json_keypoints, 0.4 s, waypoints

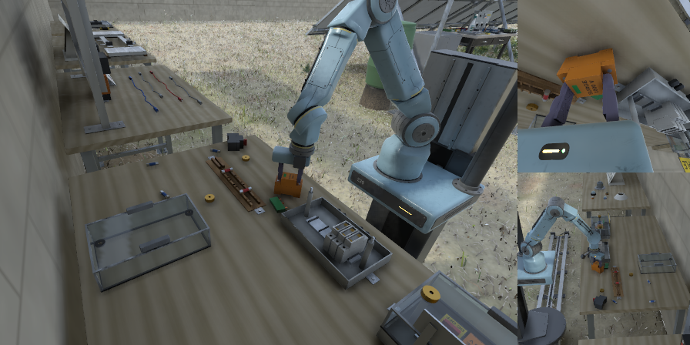R 484 -62 60, 0 -1 -100, -73 69 -1, 44. Base. Camera 954 437 524, -46 -69 -56, -85 53 5
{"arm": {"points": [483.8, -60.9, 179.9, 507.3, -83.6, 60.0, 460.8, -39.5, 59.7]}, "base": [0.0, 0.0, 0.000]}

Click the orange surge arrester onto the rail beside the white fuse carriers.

{"arm": {"points": [484.4, -58.4, 197.0, 504.5, -77.6, 77.1, 464.6, -40.5, 76.8]}, "base": [0.0, 0.2, 0.000]}
